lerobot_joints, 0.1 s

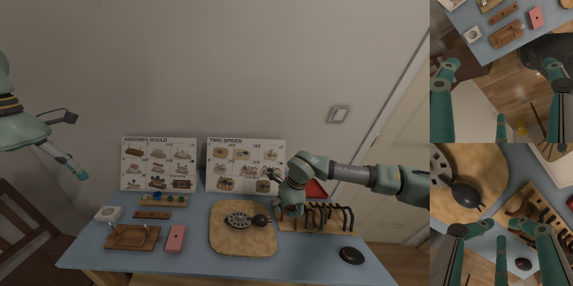R joints 93 51 -104 107 -122 91 -71, 492 -275 108, 7 0 -100, 18 -98 1, 29, tips 0 -22 146, 20 11 147, -20 11 146. L joints 147 66 -117 106 -116 140 -105, 367 400 396, 0 0 -100, 0 -100 0, 142, tips 0 82 147, 71 -41 147, -71 -41 147. Torso joints 370. Base. Camera 116 2 630, 87 1 -50, 1 -100 0
{"right_j1.pos": 93.2, "right_j2.pos": 51.1, "right_j3.pos": -103.7, "right_j4.pos": 106.6, "right_j5.pos": -121.8, "right_j6.pos": 91.2, "right_j7.pos": -71.3, "right_grip.pos": 21, "right_thumb_x.pos": 0.0, "right_thumb_y.pos": -22.5, "right_thumb_z.pos": 146.3, "right_index_x.pos": 19.7, "right_index_y.pos": 11.3, "right_index_z.pos": 146.5, "right_middle_x.pos": -19.6, "right_middle_y.pos": 11.3, "right_middle_z.pos": 146.4, "left_j1.pos": 147.1, "left_j2.pos": 66.2, "left_j3.pos": -117.4, "left_j4.pos": 105.8, "left_j5.pos": -116.0, "left_j6.pos": 139.8, "left_j7.pos": -104.9, "left_grip.pos": 100, "left_thumb_x.pos": 0.0, "left_thumb_y.pos": 82.0, "left_thumb_z.pos": 146.6, "left_index_x.pos": 71.1, "left_index_y.pos": -41.0, "left_index_z.pos": 146.5, "left_middle_x.pos": -71.1, "left_middle_y.pos": -41.0, "left_middle_z.pos": 146.5, "t1.pos": 370.2, "forward.pos": 0.0, "left.pos": 0.0, "turn_left.pos": 0.0}

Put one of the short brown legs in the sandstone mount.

{"right_j1.pos": 92.8, "right_j2.pos": 58.3, "right_j3.pos": -102.4, "right_j4.pos": 105.4, "right_j5.pos": -123.4, "right_j6.pos": 89.5, "right_j7.pos": -66.8, "right_grip.pos": 19, "right_thumb_x.pos": 0.0, "right_thumb_y.pos": -21.5, "right_thumb_z.pos": 145.3, "right_index_x.pos": 17.7, "right_index_y.pos": 10.3, "right_index_z.pos": 145.5, "right_middle_x.pos": -17.6, "right_middle_y.pos": 10.3, "right_middle_z.pos": 145.4, "left_j1.pos": 147.1, "left_j2.pos": 66.2, "left_j3.pos": -117.5, "left_j4.pos": 105.7, "left_j5.pos": -116.0, "left_j6.pos": 139.8, "left_j7.pos": -105.1, "left_grip.pos": 100, "left_thumb_x.pos": 0.0, "left_thumb_y.pos": 82.0, "left_thumb_z.pos": 146.6, "left_index_x.pos": 71.1, "left_index_y.pos": -41.0, "left_index_z.pos": 146.5, "left_middle_x.pos": -71.1, "left_middle_y.pos": -41.0, "left_middle_z.pos": 146.5, "t1.pos": 370.2, "forward.pos": 0.0, "left.pos": 0.0, "turn_left.pos": 0.0}
